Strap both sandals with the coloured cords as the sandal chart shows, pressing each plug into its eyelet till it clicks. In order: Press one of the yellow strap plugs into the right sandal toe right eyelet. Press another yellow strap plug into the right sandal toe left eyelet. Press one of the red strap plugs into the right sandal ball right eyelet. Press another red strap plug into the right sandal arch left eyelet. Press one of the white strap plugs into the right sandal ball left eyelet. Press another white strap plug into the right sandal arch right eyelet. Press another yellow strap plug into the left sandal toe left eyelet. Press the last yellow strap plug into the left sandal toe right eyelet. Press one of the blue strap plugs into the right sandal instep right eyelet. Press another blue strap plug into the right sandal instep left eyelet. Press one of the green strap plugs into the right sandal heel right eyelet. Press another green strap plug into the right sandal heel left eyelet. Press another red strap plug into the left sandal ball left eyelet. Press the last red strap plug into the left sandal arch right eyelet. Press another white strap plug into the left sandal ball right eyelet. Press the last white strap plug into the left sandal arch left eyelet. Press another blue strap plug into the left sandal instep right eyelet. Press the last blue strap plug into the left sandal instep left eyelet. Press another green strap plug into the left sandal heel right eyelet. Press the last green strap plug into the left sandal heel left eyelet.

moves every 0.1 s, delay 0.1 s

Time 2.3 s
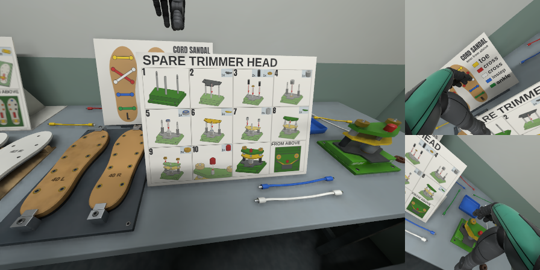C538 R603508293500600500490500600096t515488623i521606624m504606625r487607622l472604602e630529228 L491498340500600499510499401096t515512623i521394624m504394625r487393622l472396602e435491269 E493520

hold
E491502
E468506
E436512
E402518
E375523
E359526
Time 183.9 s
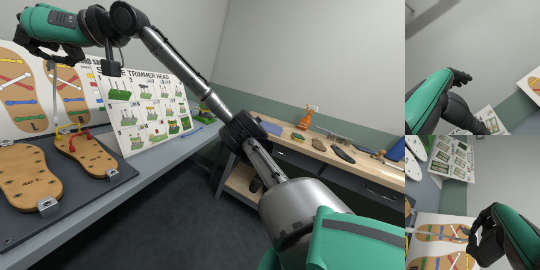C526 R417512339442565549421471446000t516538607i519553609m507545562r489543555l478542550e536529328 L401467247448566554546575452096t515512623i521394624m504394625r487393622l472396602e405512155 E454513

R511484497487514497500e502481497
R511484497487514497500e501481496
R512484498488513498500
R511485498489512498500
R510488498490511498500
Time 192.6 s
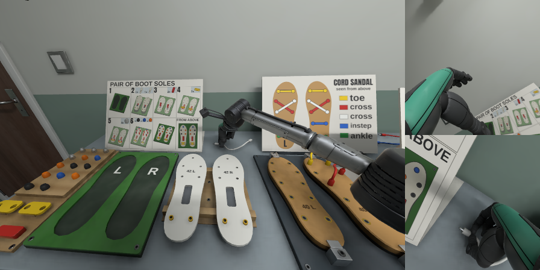C528 R520579376486599501508500600000t516538607i519552609m507545563r489543555l478542550e575540282 L451468316507566575494575434096t515512623i521394624m504394625r487393622l472396602e384512252 E505510

R500502500i502491494
Rt502506496i501496496m500500502r500499502l500499501
Rt502499498i500505498m500499504r500499503l501498505
Rt502493499i499511499m500499509r501497507l501498508
Rt502491501i499512500m500499506r500498508l501498507
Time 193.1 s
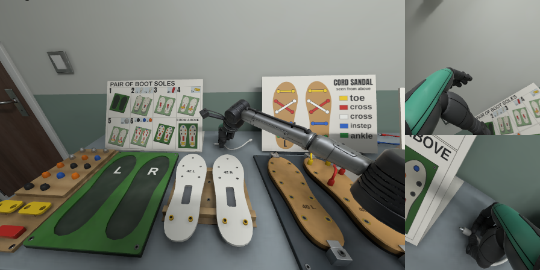C528 R520580376486599501508500600000t517537606i519555607m507544565r490542558l478540553e575541282 L451468316507566575494575434096t515512623i521394624m504394625r487393622l472396602e384512252 E505510

R500500500r500499506
Rt499497500m500500504
Rt500500499i499500500r500500502l500500501
hold
R502497499i500499500r500500501
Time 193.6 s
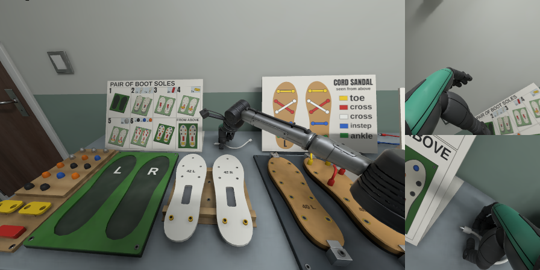C528 R520580377486599501508500600010t518530606i518565608m507544574r490540566l478539560e575541282 L451468316507566575494575434096t515512623i521394624m504394625r487393622l472396602e384512252 E505510

R504495499
R504495500
hold
hold
hold
R497499501500498504500t500501500i500499500
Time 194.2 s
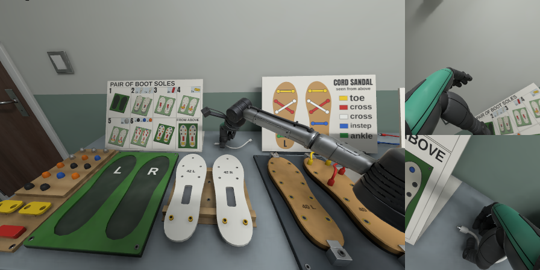C528 R521579376486599501508500600009t518530606i518564608m507544574r490540566l478539560e575540282 L451468316507566575494575434096t515512623i521394624m504394625r487393622l472396602e384512252 E505510

R496500501501495507500t500504499i500496499m500500499r500501498l501500498
R497501501501496506500t500501500i500499500m499500500r500501500l501500500
Rt500503499i501497499m500500499r500500499l500500499
Rt500499501i500501501m500500501r500500501l500500501
Rm500500501
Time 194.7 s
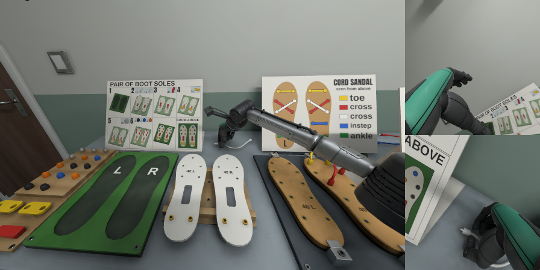C528 R519579377479598501503500600006t518532606i518562607m506544573r490541565l479539559e576542281 L451468316507566575494575434096t515512623i521394624m504394625r487393622l472396602e384512252 E505510

Rr500500501
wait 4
R500501499
R500502499
R500503500
R500502500
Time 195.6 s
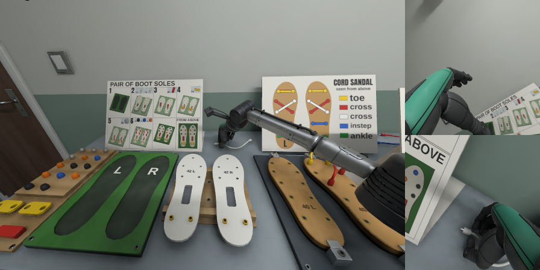C528 R519579377479598501503500600007t518531607i518563608m506544574r490540566l479539560e577542281 L451468316507566575494575434096t515512623i521394624m504394625r487393622l472396602e384512252 E505510

R500502500
R500502500
R501503500
R500503499
R500500500
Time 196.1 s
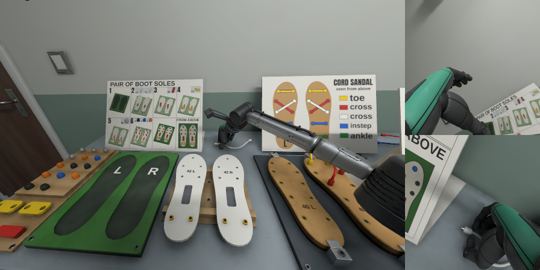C528 R519581377479598501503500600007t518531606i518563608m506544574r490540566l479539560e577543281 L451468316507566575494575434096t515512623i521394624m504394625r487393622l472396602e384512252 E505510

R500499500t499499500
hold
hold
hold
hold
Ri500499500
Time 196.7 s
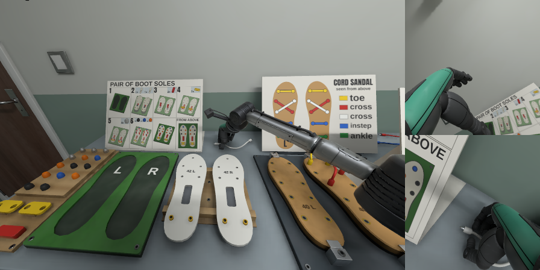C528 R519581377479598501503500600008t517531606i518563608m506544574r490540566l479539560e577543281 L451468316507566575494575434096t515512623i521394624m504394625r487393622l472396602e384512252 E505510

Rt500505500i500495500
hold
Ri500494500
Ri501494500
Rt500501500i501494500
Rt500501500i501494499
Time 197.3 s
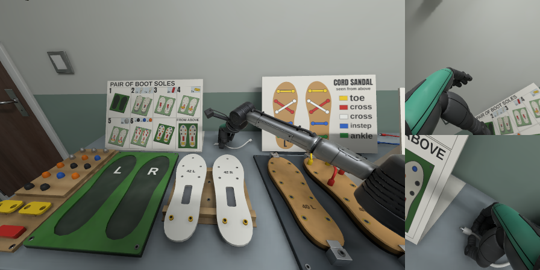C528 R519581377479598501503500600000t517536606i519556609m506544574r490540566l479539560e577543281 L451468316507566575494575434096t515512623i521394624m504394625r487393622l472396602e384512252 E505510

Rt500502500i501494499
Rt500499500i500499499
Rt501506497i501493496m500500498r500500499l500500499
Rt501510494i502489493m500500497r500500497l501500497
Rt501510495i502490494m500500497
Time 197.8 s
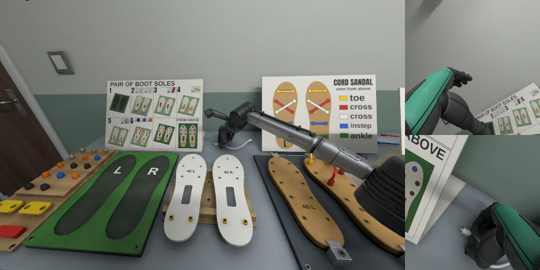C528 R519581377479598501503500600000t518536606i519552608m506544573r490540565l479539559e577543281 L451468316507566575494575434096t515512623i521394624m504394625r487393622l472396602e384512252 E505510

Rm500500497r500500497
R500498499m500500497r500500497l501500497
R500495500m500500497
R500492498m500500497r500500497
R500491495m500500497r500501497l500500498
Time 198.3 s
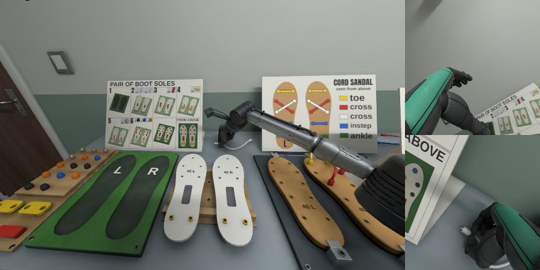C528 R519579377479598501503500600000t518536606i519552608m506544568r490540561l480539555e577543281 L451468316507566575494575434096t515512623i521394624m504394625r487393622l472396602e384512252 E505510

R501492495m500500497l500500498
R500495497m500500497r500501497
Rm500500497l500501498
Rm500501498r500501498
hold
Rm500501499r499501499l500501499
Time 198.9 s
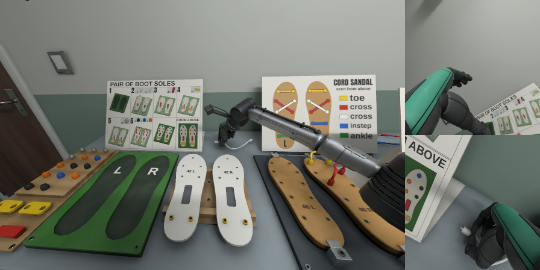C528 R519577375479598501503500600000t518536606i519552608m507545563r490542556l478541551e578542281 L451468316507566575494575434096t515512623i521394624m504394625r487393622l472396602e384512252 E505510

Rr499502499
Rl500501500
R499499500l500501500
hold
R500499500
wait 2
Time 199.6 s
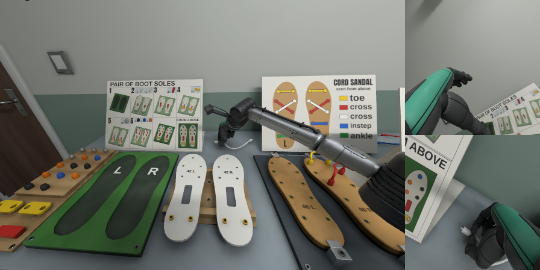C528 R519577375479598501503500600000t518536606i519552608m507545563r490543556l478542551e578542281 L451468316507566575494575434096t515512623i521394624m504394625r487393622l472396602e384512252 E505510

hold
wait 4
R499500499500503500500
R499501498500507500500
R498502498500511500500
R498503498500514500500
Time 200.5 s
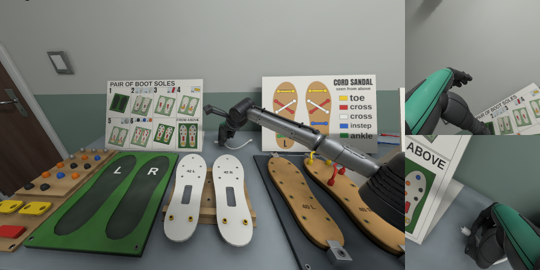C528 R519577375479598502508500600000t518536606i519552608m507545563r490543556l478542551e578542281 L451468316507566575494575434096t515512623i521394624m504394625r487393622l472396602e384512252 E505510

R498504497500515500500
R498503497500515500500
R498503498499514500500
R498503498499512500500
R498503498500510499500
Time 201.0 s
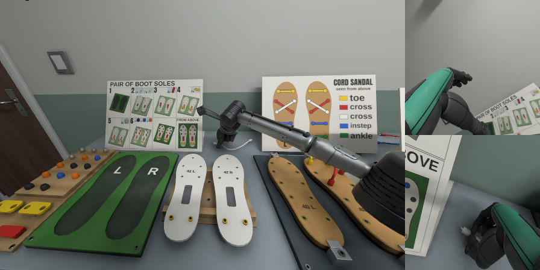C528 R518579374480598507533500594000t518536606i519552608m507545563r490543556l478542551e575541282 L451468316506566575494575434096t515512623i521394624m504394625r487393622l472396602e384512252 E505510

R499501499500508499500
R499500499t500505497i501496496m500500502r500499502l500499501
Rt500499500i499506499m500499504r500499504l501499503
R500500499500500500500t500494501i499512500m500499509r501496507l501498507
Rt500492502i499512500m500499506r500498508l501499504
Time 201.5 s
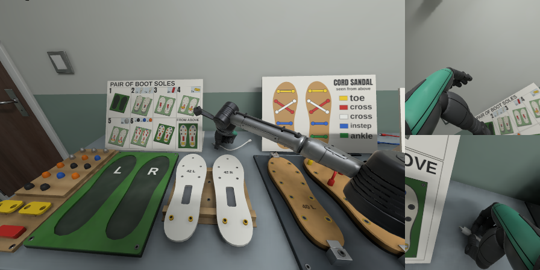C528 R518580374481598509543500590000t518536606i519553608m507545564r490542558l478541552e572541282 L451468316507566575494575434096t515512623i521394624m504394625r487393622l472396602e385512252 E505510

hold
Rt500497500m500500504l500500502
Rt500500499i499500500
R501499500i500499500r500500501
R502498499l500500501
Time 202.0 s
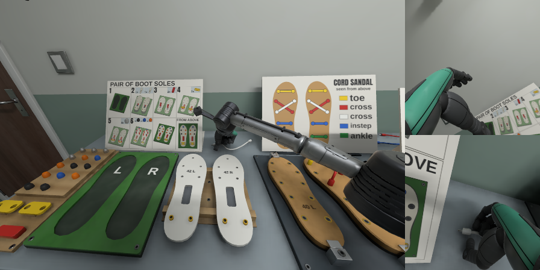C528 R518580374481598509543500590010t518529607i518565608m507543573r490540565l478540558e572541282 L451468316507566575494575434096t515512623i521394624m504394625r487393622l472396602e384512252 E505510

R503496498
hold
Rl501499501e501496500
hold
hold
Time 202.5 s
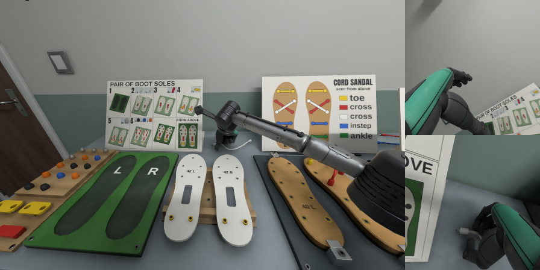C528 R518579373481598509543500590010t518530606i518564608m507544574r490540566l478540559e573541282 L451468316507566575494575434096t515512623i521394624m504394625r487393622l472396602e384512252 E505510

R500499501500496500500
R500499502500492500500t500503499i500497499m500500499r500500499
R499498503500488499500t500501500i500499500m499500500r500501500
R498499503500486499500t500502499i500498499r500500499
R498499502500487500500t500500501i500500501m500500501r500500501
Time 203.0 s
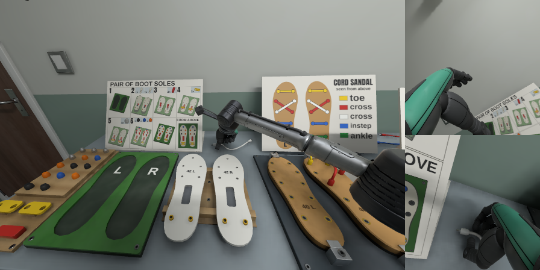C528 R518579374481598507534500594007t518531606i518563607m506544573r490540566l479539559e574541282 L451468316507566575494575434096t515512623i521394624m504394625r487393622l472396602e384512252 E505510

R499499502500489500500r500499500
Rr500500501
R499499500500498500500r500500499
Ri500500499r500501500
Rt500500499
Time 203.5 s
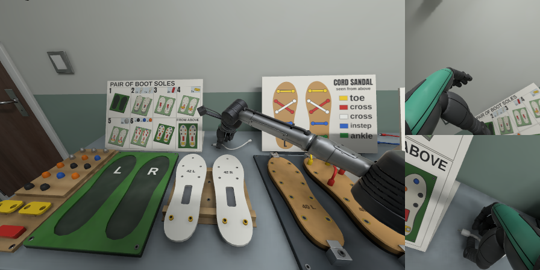C528 R518578375481598504519500598007t518531607i518563608m506543574r490540566l479539560e575541282 L451468316507566575494575434096t515512623i521394624m504394625r487393622l472396602e384512252 E505510

hold
R501501500
R501502500
R500503500
R500502499
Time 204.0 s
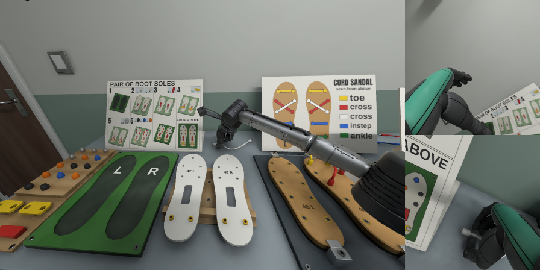C528 R518579375481598504519500598007t518531606i518563607m506544574r490541566l479539560e575541282 L451468316507566575494575434096t515512623i521394624m504394625r487393622l472396602e384512252 E505510

R500502499
R500502500
R500503500
hold
R500502500
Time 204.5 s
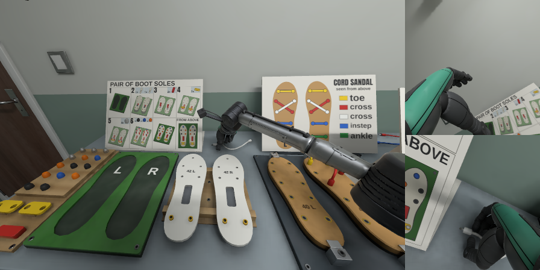C528 R518581375481598504519500598007t518531606i518563607m506544574r490541566l479539560e575542281 L451468316507566575494575434096t515512623i521394624m504394625r487393622l472396602e384512252 E505510

R500502500
R500503499
R500499500t500499501
R500499500i500500501
hold
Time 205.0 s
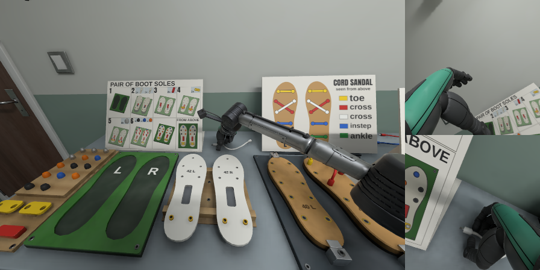C528 R518581375481598504519500598007t518531606i518563608m506544574r490541566l479539560e575542282 L451468316507566575494575434096t515512623i521394624m504394625r487393622l472396602e384512252 E505510

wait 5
R500501500
Rt500503500i500497500
Rt500505500i500495500
Ri500495500
Ri501495500
Ri501495500
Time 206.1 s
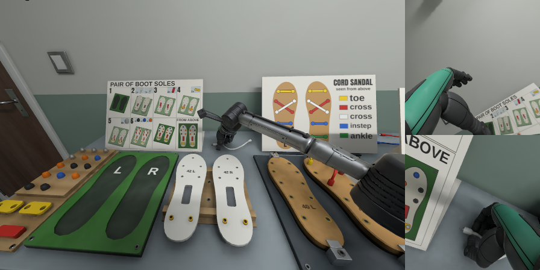C528 R518581375481598504519500598002t518535606i518559608m506544574r490541566l479539560e575542282 L451468316507566575494575434096t515512623i521394624m504394625r487393622l472396602e384512252 E505510

Rt500501500i501495500
Rt500502500i500495500
Rt500503500i500495499
Rt500499500
Rt500503498i501496498r500500499
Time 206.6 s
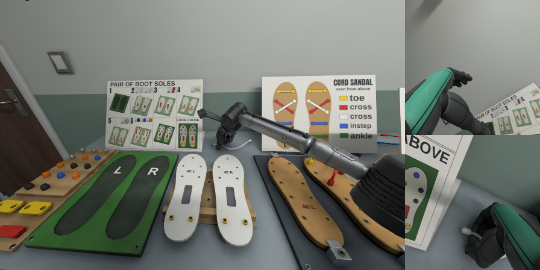C528 R518581375481598504519500598000t518536607i519553608m506544574r490541566l479539560e575542282 L451468316507566575494575434096t515512623i521394624m504394625r487393622l472396602e384512252 E505510

Rt501510494i502490493m500500497r500500497l500501498
Rt502517490i504485489l501500497
Rm500500497r500500497l501500497
R500497499t501512495i502489494m500500497r500500497l501500497
R500494499t500508497i501492496m500500497r500500497
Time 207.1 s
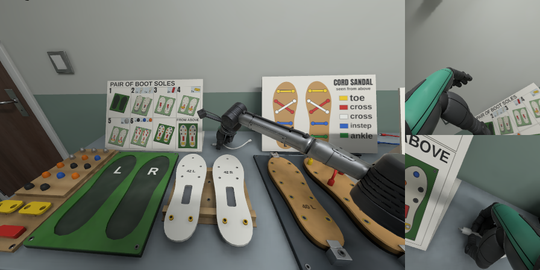C528 R518581375481598504519500598000t518537605i519552607m507544571r490540563l479539557e575543282 L451468316507566575494575434096t515512623i521394624m504394625r487393622l472396602e384512252 E505510

R500490500m500500497r500500497l500500498
R500490500m500500497r500500497l500500498
R500493500i497493496m500500497l500500498
R500497500m500500497r500501497l500501498
Rm500500497
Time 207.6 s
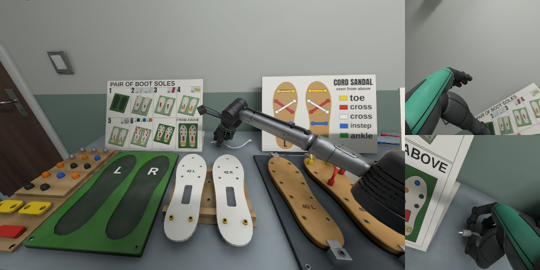C528 R518578375481598504519500598000t518537606i525551607m507544567r490540559l479539553e575541282 L451468316507566575494575434096t515512623i521394624m504394625r487393622l472396602e385512252 E505510

Rl500501499
Rm500501498r499501499l500501499
R499503501
R498506503m500501499l500501499
R498507502r500501499
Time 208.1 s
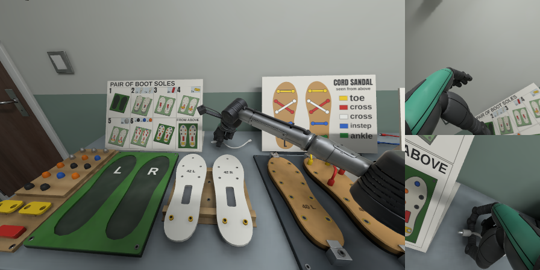C528 R517578375481598504519500598000t518537606i525551607m507545563r490542557l478541551e575541282 L451468316507566575494575434096t515512623i521394624m504394625r487393622l472396602e384512252 E505510

R499505501
Rt500505498i495498498m500500502r500500501l500499501
Rt500498501i494506500m500499506r500499504l500499503
Rt500493501i495512500m500497509r500500506l501497506
Rt500492501i497512500m500499508r500499505l501498507
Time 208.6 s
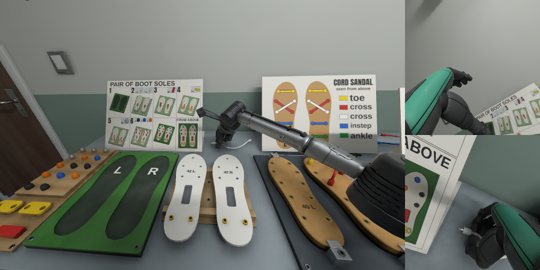C528 R517580376481598504519500598000t517536606i520555607m507544567r490541559l478541553e574542282 L451468316507566575494575434096t515512623i521394624m504394625r487393622l472396602e384512252 E505510

Rt500493501m500500506
Rt500498500r500500502
Rr500500502
Rr500500502l500500501
R502498499i500499500
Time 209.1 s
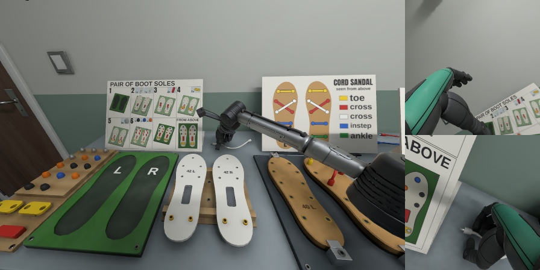C528 R517580376481598504519500598010t517530607i517565607m507543574r490541564l479539559e574542282 L451468316507566575494575434096t515512623i521394624m504394625r487393622l472396602e384512252 E505510

R504496499r500500501
Rr500499501
hold
hold
R499499500500496499500
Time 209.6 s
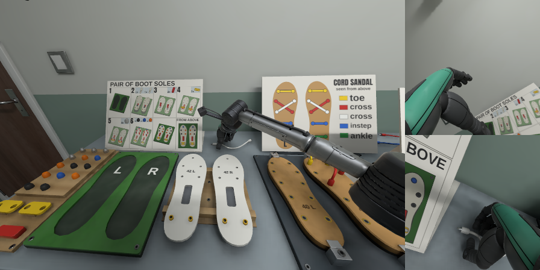C528 R518579376481598504520500598009t518530607i518564608m507543574r490540566l478539560e575542282 L451468316507566575494575434096t515512623i521394624m504394625r487393622l472396602e384512252 E505510

R499499501500493500500t500503498i500498499m500500499l501500499
R498499502500491500500t500501499i500499500m499500500l501500500
R499500502500492500500t500502499i500498499
R498502500500495500500t500503499i500496499m500500498r500501498l500501498
R499504500500498500500t501505498i501495498m500500497r500500497l501500497
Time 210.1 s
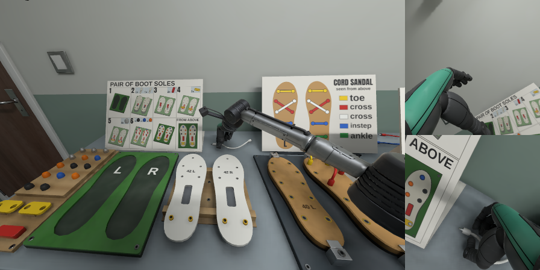C528 R517579376481598501508500600007t518531606i518563607m506543574r490540566l479539560e574542282 L451468316507566575494575434096t515512623i521394624m504394625r487393622l472396602e384512252 E505510

R500504500t500498501i500501501m500500501r500500501l500500501
R500503500t500497502r500500502l500500502
R501502500r500500502l500500502
Rr500500501
hold
Rt500502500i500497500
